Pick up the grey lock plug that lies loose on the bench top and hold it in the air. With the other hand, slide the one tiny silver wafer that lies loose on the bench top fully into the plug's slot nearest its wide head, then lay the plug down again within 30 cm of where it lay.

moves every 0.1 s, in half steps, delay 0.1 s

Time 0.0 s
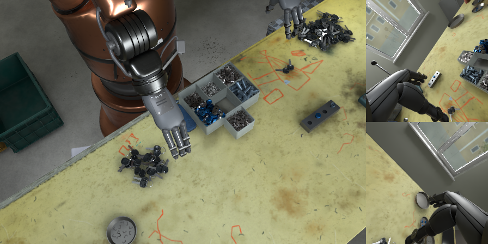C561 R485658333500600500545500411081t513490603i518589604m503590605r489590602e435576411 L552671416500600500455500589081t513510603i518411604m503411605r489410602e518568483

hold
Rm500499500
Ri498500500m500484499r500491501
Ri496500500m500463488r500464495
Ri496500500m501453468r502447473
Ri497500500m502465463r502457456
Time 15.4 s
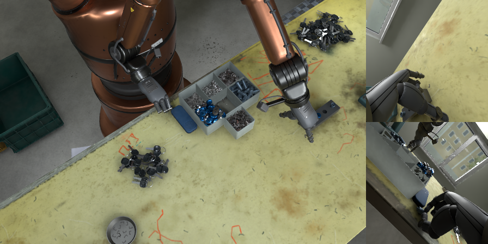C561 R472727385521595479554471421000t515531591i515547592m505537562r491534556e471620421 L566720365496598520426484565062t513510603i513407602m505464562r491466555e514622421

R467504478 L488496500496474495500
R467504478 L487498502496474495500
R468504476 L488498500497474494500
R467504478 L490498501497474494500
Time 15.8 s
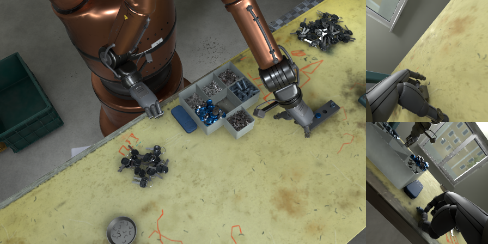C561 R466727381521595479553471421000t515531591i515548592m505537562r491534556e470622417 L563719365496599516415488552061t513511603i513411604m505464562r491466555e508621417

R468504479 L490498501494474494500
R472504481 L490498501496476495500
R481504489 L493500500499486497500
hold
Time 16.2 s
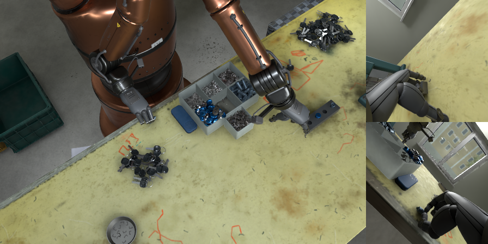C561 R461727377521595479554471421000t515531591i515548592m505537562r491534556e467623412 L561719365497599512407493536061t513511603i513411604m505464562r491466555e500623414

hold
hold
hold
R497464494t500498500i499504501e497468510
R495426485t500496500i499506501
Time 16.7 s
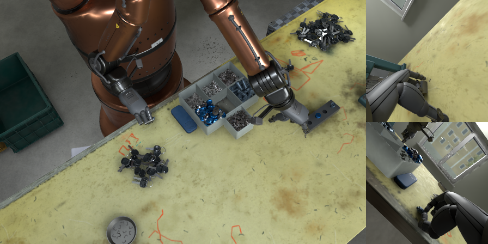C561 R460727377521595479554471421000t515531591i515548592m505537562r491534556e467624412 L561719365497599512407493535061t513511603i513411604m505464562r491466555e499623414

R496412472502496504500t500496500i500504499
R498418460503492506500i500501499
R502428445507488509500i500499499e454410496
R505434436510486511500e447418492 L500500500
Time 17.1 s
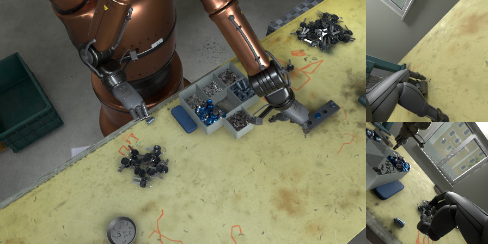C561 R459710371519596481556473422005t515527591i515553592m505537562r491534556e462605413 L561719365497599512407493536061t513511603i513411604m505464562r491466555e499623414

R506436431509484512500
R504440435507486511500
R499462458505492508500
hold
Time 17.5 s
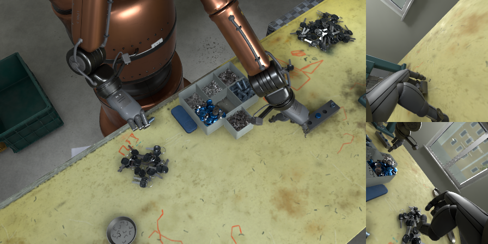C561 R460695356512599489567484428005t514527591i515552592m505537562r491534556e447587410 L561719365497599513407493536061t513511603i513411604m505464562r491466555e499623414

hold
hold
hold
hold
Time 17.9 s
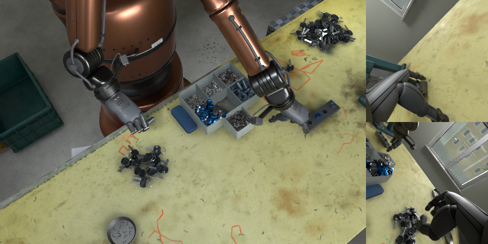C561 R460695355511599490568485428005t514527591i515552592m505537562r491534556e447587410 L561719365497599513407493536061t513511603i513411604m505464562r491466555e499623414

hold
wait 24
L503508502
L507516504
L507518504
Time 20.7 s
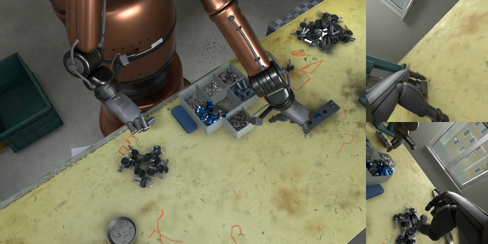C561 R460695355512599490568485428005t514527591i515552592m505537562r491534556e447587410 L561720365497599513407493536061t513511603i513411604m505464562r491466555e499624414

L506518501
L503520502
L502520501
L500510500
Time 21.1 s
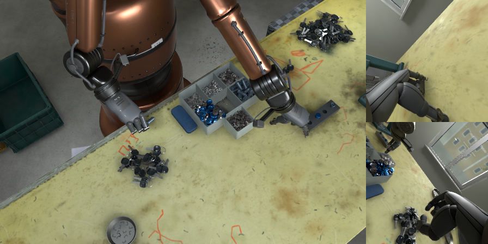C561 R460695355511599490568485428005t514527591i515552592m505537562r491534556e447587410 L563724365497599513407493536061t513511603i513411604m505464562r491466555e500628414

hold
L499500502
hold
hold
L500502500
